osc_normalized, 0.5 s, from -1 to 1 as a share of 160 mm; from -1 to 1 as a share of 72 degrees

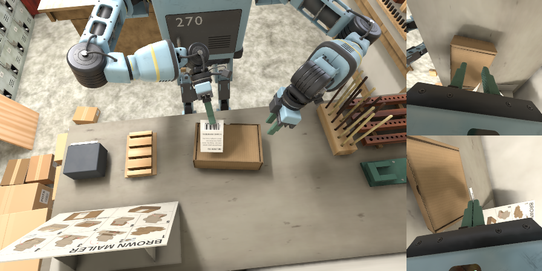R 441 -3 187, 79 17 -59, 60 -6 79, 0. L 479 182 185, 5 -27 -96, 99 -12 9, 34. Base. Camera 838 -39 840, -47 0 -89, 8 100 -4

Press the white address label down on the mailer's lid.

[-0.019, 0.206, -0.023, -0.009, -0.063, -0.008, 1.00, 0.168, -0.391, -0.203, 0.010, 0.064, 0.005, 0.68, 0.000, 0.000, 0.000]
